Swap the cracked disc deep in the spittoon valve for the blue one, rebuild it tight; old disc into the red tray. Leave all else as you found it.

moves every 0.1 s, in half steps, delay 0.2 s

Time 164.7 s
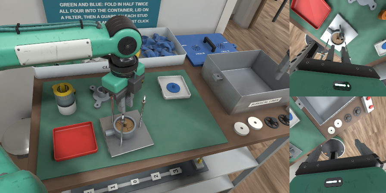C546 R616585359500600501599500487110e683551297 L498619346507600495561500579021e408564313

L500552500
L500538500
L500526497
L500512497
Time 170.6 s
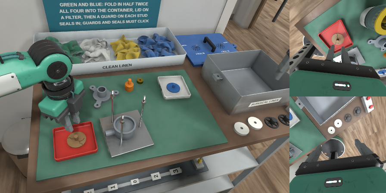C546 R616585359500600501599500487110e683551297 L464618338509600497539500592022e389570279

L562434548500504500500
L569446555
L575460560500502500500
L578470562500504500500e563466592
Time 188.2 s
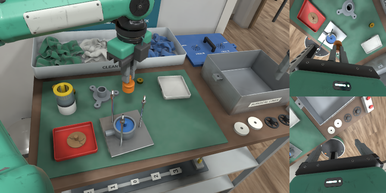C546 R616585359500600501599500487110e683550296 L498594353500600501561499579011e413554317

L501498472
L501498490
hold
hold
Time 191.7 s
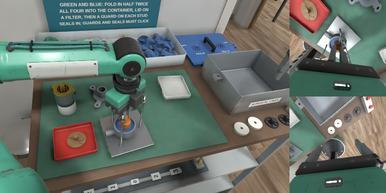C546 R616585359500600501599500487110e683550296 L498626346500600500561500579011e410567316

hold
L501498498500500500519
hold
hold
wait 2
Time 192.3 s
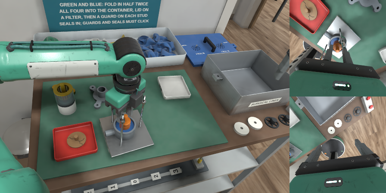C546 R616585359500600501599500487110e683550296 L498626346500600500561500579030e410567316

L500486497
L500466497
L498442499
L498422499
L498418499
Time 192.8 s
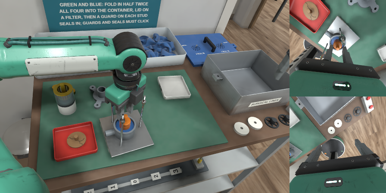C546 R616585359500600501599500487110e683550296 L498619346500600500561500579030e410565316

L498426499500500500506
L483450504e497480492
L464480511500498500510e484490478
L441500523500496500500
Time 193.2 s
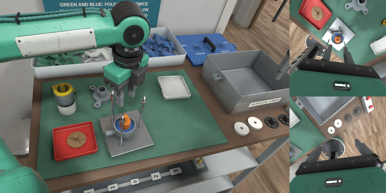C546 R616585359500600501599500487110e683550296 L497604347500600500561500579036e409559315

L423508531500496500510
L413514533502496501500
L409516535502496501511
L409518535
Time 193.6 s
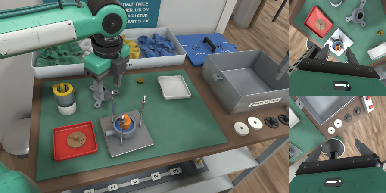C546 R616585359500600501599500487110e683550296 L478606355500600500558500581066e402562305

L409518535500496500504
L409518535502496501500
L412518535502496501500e485508471
L423516531502496501500e488502477
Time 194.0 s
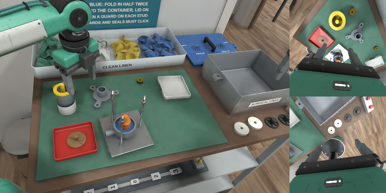C546 R616585359500600501599500487110e683550296 L458611363500600500556500583071e395566295

L439514524
L464506514502498501500
L486502504
hold
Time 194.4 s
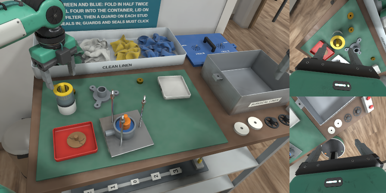C546 R616585359500600501599500487110e683550296 L447613368500600500555500584071e393567291

hold
hold
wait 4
L503520497
L503544497
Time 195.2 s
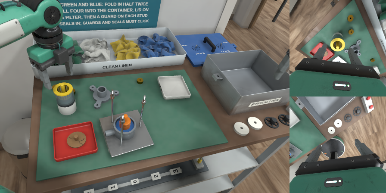C546 R616585359500600501599500487110e683550296 L447613368500600500554500584071e393567291

L503564497
L501574498
L501570498
L501556498
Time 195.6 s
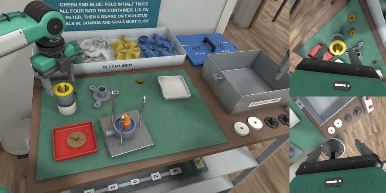C546 R616585359500600501599500487110e683550296 L447624368500600500554500584071e393570291

L503540497
L501526498
L501510498
hold
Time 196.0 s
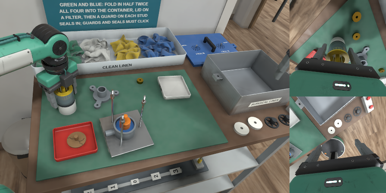C546 R616585359500600501599500487110e683550296 L447637368500600500555500584071e393572291

hold
L500498497500500500460
L500498497500500500460
L501498498500500500460
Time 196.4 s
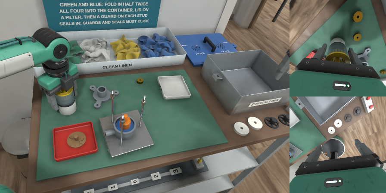C546 R616585359500600501599500487110e683550296 L447637368500600500555500584070e393572291

L503498497500500500490
L503498497500500500490
L501498498500500500490
hold
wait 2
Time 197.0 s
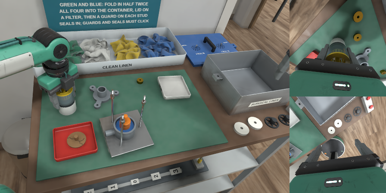C546 R616585359500600501599500487110e683550296 L447637368500600500555500584057e393572291

hold
L503470497
Re497500503 L505438497e500482500
L514414493501502498500e503478505
L525402487500504500500e505480510
L537400482e510478519
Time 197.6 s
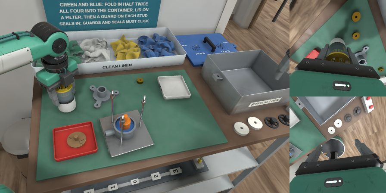C546 R616585359500600501599500487110e683550296 L448629367500600500555500584057e393570291

L551406478500504500500e513478525
L563416473e518476531
L572424469500504500500e521478537
L580434466e524472539
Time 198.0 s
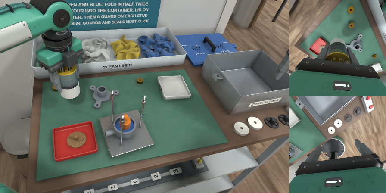C546 R616585359500600501599500487110e683550296 L457608364500600500557500582057e395565295

L585444463500502500500
L589454461498504499500
L595464461498504499500
L593476459
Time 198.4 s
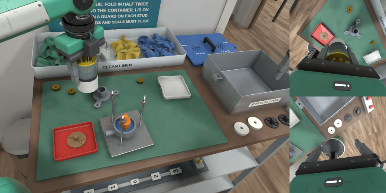C546 R616585359500600501599500487110e683550296 L474595356500600501559500581057e401559303

L587486461500502500500
L569502470e536486541
L548514478498502499500e528490529
L523512488
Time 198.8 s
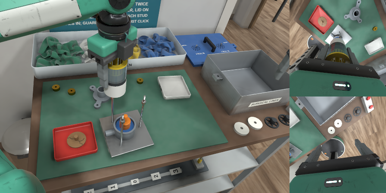C546 R616585359500600501599500487110e683550296 L493591348500600501560500580057e410555314

hold
hold
L500498497
hold
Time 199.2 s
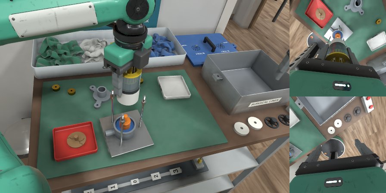C546 R616585359500600501599500487110e683550296 L498593346500600500561500579057e411554315

hold
L499518502
L497540503
L497560500
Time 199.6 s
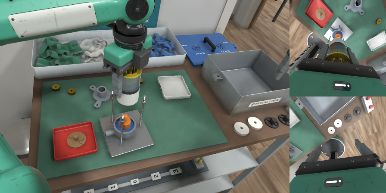C546 R616585359500600501599500487110e683550296 L498595346500600500561500579057e411555316

L498570499
L500580497
L500578497e500530503
L500570497e499524502
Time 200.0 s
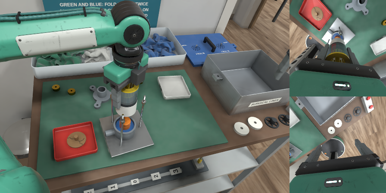C546 R616585359500600501599500487110e683550296 L498611347500600500561500579057e410562316

L501552498e500520503
L500530497e505512504
hold
hold
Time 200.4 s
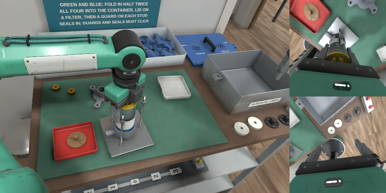C546 R616585359500600501599500487110e683550296 L498623347500600500561500579057e409566316

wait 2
L501498498
L501500498
L501504496
L501506496
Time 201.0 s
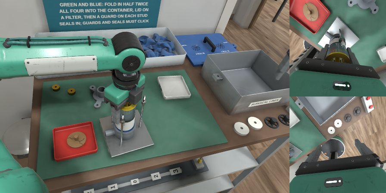C546 R616585359500600501599500487110e683550296 L498623347500600500561500579057e409566316

L500506497
L500506497
L500506497
L501506498
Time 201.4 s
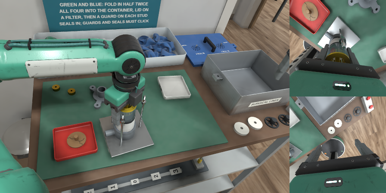C546 R616585359500600501599500487110e683550296 L498625347500600500561500579057e409567316

L501506498
L500506497
hold
L500498500
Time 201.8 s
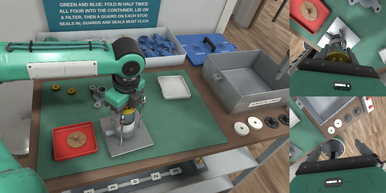C546 R616585359500600501599500487110e683550296 L498626347500600500561500579057e409568316

L501498498
hold
hold
L500498497
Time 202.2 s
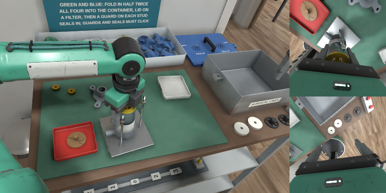C546 R616585359500600501599500487110e683550296 L498626347500600500561500579057e409568316

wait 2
L500502497
L501506498
hold
L501506498
hold
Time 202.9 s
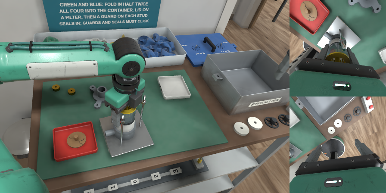C546 R616585359500600501599500487110e683550296 L498626347500600500561500579057e410568316

hold
L500498500
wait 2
L500498497
hold
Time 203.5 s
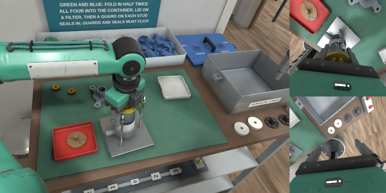C546 R616585359500600501599500487110e683550296 L498626347500600500561500579057e410568316

hold
hold
hold
L501498498500500500515
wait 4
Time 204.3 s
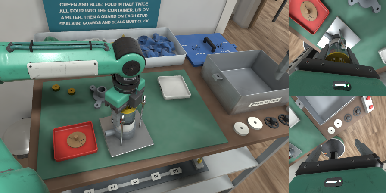C546 R616585359500600501599500487110e683550296 L498626347500600500561500579057e410568316

hold
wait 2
L500498497
L500488497
L501472496
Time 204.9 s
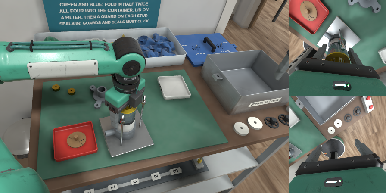C546 R616585359500600501599500487110e683550296 L498626347500600500561500579072e410568316

L501446496
L501422498
L501416498
L498422499500502500497
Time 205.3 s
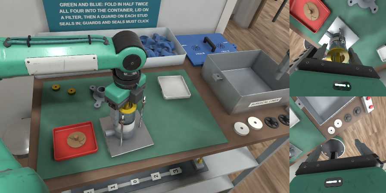C546 R616585359500600501599500487110e683550296 L498618347500600500561500579072e410564316

L491448511502510501500e503478500
L482482530502522501494e497492497
L470508550500536500500e497508497
L458522567500548500495
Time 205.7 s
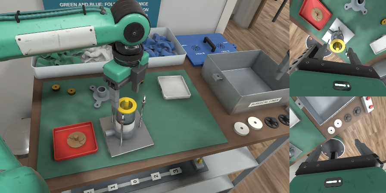C546 R616585359500600501599500487110e683550296 L497604349500600501565500576063e410560315

L454530574501554498500
L453536576503556500494
L453544576503558500500
L454548574502558501500
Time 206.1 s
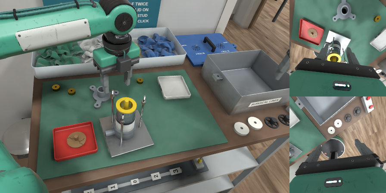C546 R616585359500600501599500487110e683550296 L488610364501600499588500548052e409564315

L460554568503556500500e508514509
L462562562503556500500
L472560545504550501500
L486554525503538500497
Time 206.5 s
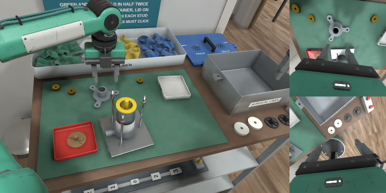C546 R616585359500600501599500487110e683551296 L477623381500600499600500501052e410568316

L494534510502522501500
hold
hold
L500498497501500498500
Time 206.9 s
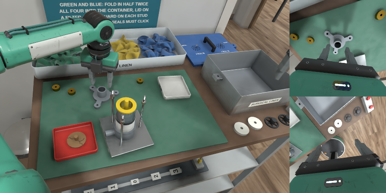C546 R616585359500600501599500487110e683550296 L475631385500600500598500482049e411571317

hold
L501498498
hold
hold
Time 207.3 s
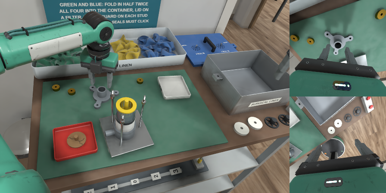C546 R616585359500600501599500487110e683550296 L475631385500600500598500482049e410571317

L503516497
L501534496
L501540496
L500534497
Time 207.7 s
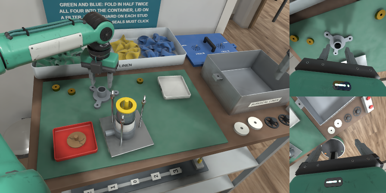C546 R616585359500600501599500487110e683550296 L476635385500600500598500482049e410573317

L501526498
L501520498
L501510498
hold
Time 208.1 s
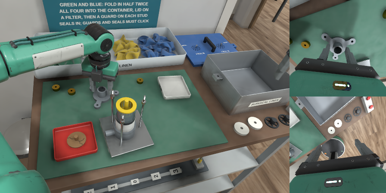C546 R616585359500600501599500487110e683550296 L476641385500600500598500482049e411576317

hold
L500498497500500500460
L500498497500500500460
L500498497500500500460
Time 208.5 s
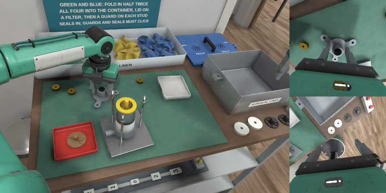C546 R616585359500600501599500487110e683550296 L476642385500600500598500482049e411576317

L501498498502500501490
L501498498500500500490
L501498498500500500490
hold
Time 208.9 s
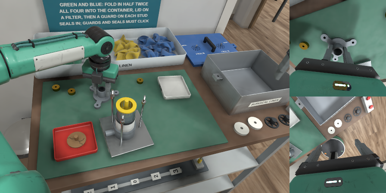C546 R616585359500600501599500487110e683550296 L476642385500600500598500482033e411576317

hold
hold
hold
L500468497
L501438496
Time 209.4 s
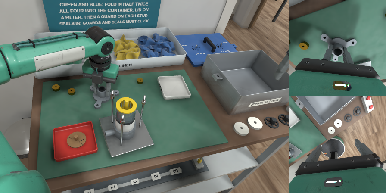C546 R616585359500600501599500487110e683550296 L476642385500600500598500482033e411576317

Re497500503 L506412487e500466500
L513400479500498500500e502464501
L518394470e500462497
L523400461
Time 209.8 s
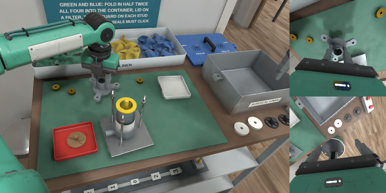C546 R616585359500600501599500487110e683550296 L477625383500600501598500483033e410570316

L528406453499498502500
L534410445
L538422435
L543430429498498499500
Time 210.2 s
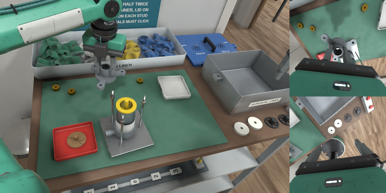C546 R616585359500600501599500487110e683551296 L484602372500600501599501484033e410562315

L548442420e507470504
L551458417e510472506
L548484420
L542512430497498500500
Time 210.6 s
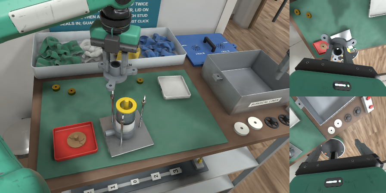C546 R616585359500600501599500487110e683550296 L492592357500600501599500485033e410556315

L529534454
L515544473
L506530487
L502510494
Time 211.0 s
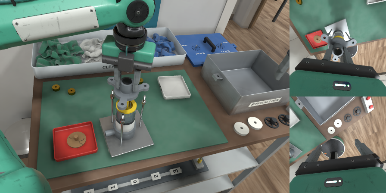C546 R616585359500600501599500487110e683550296 L499599346500600500599500486033e411558316

hold
hold
hold
hold
L498498499
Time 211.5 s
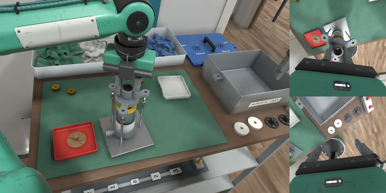C546 R616585359500600501599500487110e683550296 L499599346500600500599500486033e411559317

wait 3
L500502497
L498506499500498500500
L500508500
L500508500
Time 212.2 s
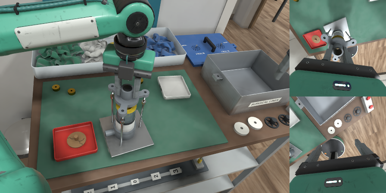C546 R616585359500600501599500487110e683550296 L499600346500600500599500486033e411559316

L500508497
L500510497
L500510497
L501508498
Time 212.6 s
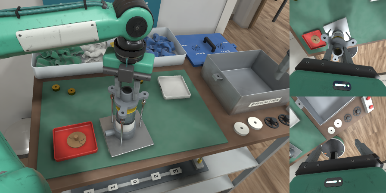C546 R616585359500600501599500487110e683550296 L499603346500600500599500487033e411560316

L501508498
L500510497
L500510497
L498508499e500500500
